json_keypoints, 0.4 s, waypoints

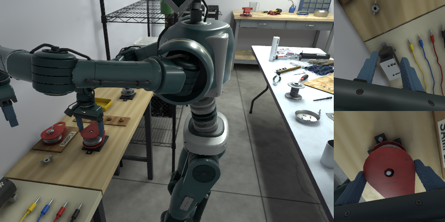R 436 61 77, 0 0 -100, 99 -15 0, 87. L 560 299 266, 0 0 -100, -80 60 0, 41. Base. Camera -27 864 669, 15 -86 -49, -98 -17 0
{"right": {"points": [435.8, 61.6, 197.1, 383.3, 69.5, 76.8, 489.2, 53.3, 77.3]}, "left": {"points": [560.2, 299.1, 386.0, 535.5, 317.1, 266.0, 584.1, 280.8, 265.9]}, "base": [0.0, 0.0, 0.000]}

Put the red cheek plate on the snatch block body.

{"right": {"points": [435.8, 61.8, 181.1, 388.5, 68.7, 60.8, 484.6, 54.5, 61.4]}, "left": {"points": [560.0, 298.8, 386.1, 535.4, 316.8, 266.2, 583.9, 280.6, 266.1]}, "base": [0.1, 0.0, 0.001]}
